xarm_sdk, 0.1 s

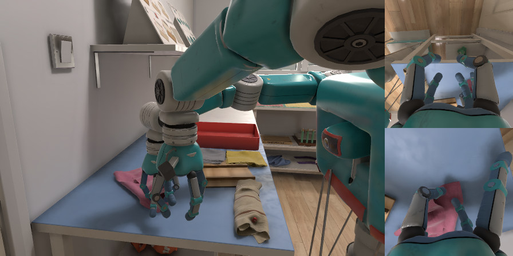R 569 33 26, 0 1 -100, 100 7 0, 19, tips 0 -16 122, 93 0 112, 0 16 123, -95 0 110. L 484 208 109, 0 0 -100, 74 67 0, 44, tips 0 29 123, 29 0 123, 0 -29 123, -28 0 123. Base. Camera 405 646 371, 12 -96 -24, -99 -13 0
right.set_servo_cartesian([568.9, 32.9, 26.3, 180.0, -0.4, 94.2])
right.set_gripper_position(128)
right.move_thumb(0.0, -16.1, 122.5)
right.move_index(92.7, 0.0, 111.7)
right.move_middle(0.0, 16.3, 122.7)
right.move_ring(-94.7, 0.0, 109.9)
left.set_servo_cartesian([483.6, 207.7, 109.3, 179.8, -0.1, 132.2])
left.set_gripper_position(294)
left.move_thumb(0.0, 28.5, 123.2)
left.move_index(28.6, 0.0, 123.3)
left.move_middle(0.0, -28.5, 123.2)
left.move_ring(-28.5, 0.0, 123.2)
base.move(0.0, 0.0, 0.0)

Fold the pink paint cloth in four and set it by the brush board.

right.set_servo_cartesian([563.4, 22.2, 48.7, 180.0, -0.5, 94.2])
right.set_gripper_position(183)
right.move_thumb(0.0, -20.7, 123.3)
right.move_index(95.4, 0.0, 109.1)
right.move_middle(0.0, 20.0, 123.5)
right.move_ring(-96.7, 0.0, 108.9)
left.set_servo_cartesian([483.4, 207.6, 109.5, 179.8, -0.1, 132.2])
left.set_gripper_position(296)
left.move_index(28.9, 0.0, 123.6)
left.move_middle(0.0, -28.9, 123.3)
left.move_ring(-28.8, 0.0, 123.3)
base.move(0.1, 0.0, 0.0)
